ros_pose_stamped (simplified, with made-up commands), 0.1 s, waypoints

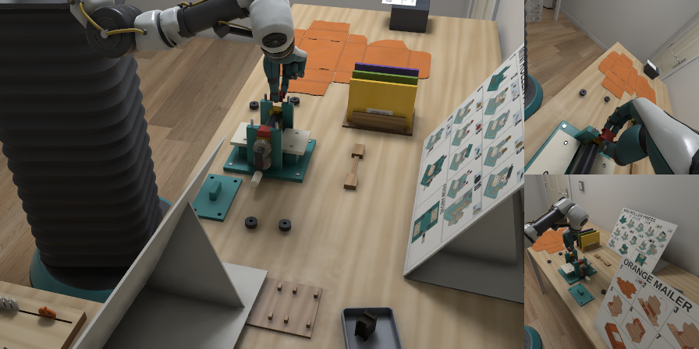R 534 -297 132, 0 0 -100, 25 97 0, 15, tips 15 32 124, 23 61 125, 6 61 125, -10 42 56, -22 41 51. Base. Camera 522 -1340 720, -2 79 -61, 100 1 -1
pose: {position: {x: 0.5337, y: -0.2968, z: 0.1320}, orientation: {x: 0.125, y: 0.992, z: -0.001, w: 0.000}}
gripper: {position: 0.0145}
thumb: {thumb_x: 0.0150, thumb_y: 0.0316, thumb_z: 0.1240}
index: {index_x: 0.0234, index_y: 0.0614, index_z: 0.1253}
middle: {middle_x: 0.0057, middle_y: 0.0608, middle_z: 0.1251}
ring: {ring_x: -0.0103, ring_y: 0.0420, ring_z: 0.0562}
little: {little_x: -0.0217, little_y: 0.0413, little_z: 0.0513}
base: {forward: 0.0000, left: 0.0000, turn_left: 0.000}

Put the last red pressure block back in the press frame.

pose: {position: {x: 0.5332, y: -0.2960, z: 0.1292}, orientation: {x: 0.117, y: 0.993, z: 0.003, w: -0.002}}
gripper: {position: 0.0004}
thumb: {thumb_x: 0.0150, thumb_y: 0.0446, thumb_z: 0.1200}
index: {index_x: 0.0227, index_y: 0.0559, index_z: 0.1235}
middle: {middle_x: 0.0055, middle_y: 0.0540, middle_z: 0.1223}
ring: {ring_x: -0.0103, ring_y: 0.0430, ring_z: 0.0552}
little: {little_x: -0.0210, little_y: 0.0405, little_z: 0.0521}
base: {forward: -0.0003, left: 0.0009, turn_left: -0.001}
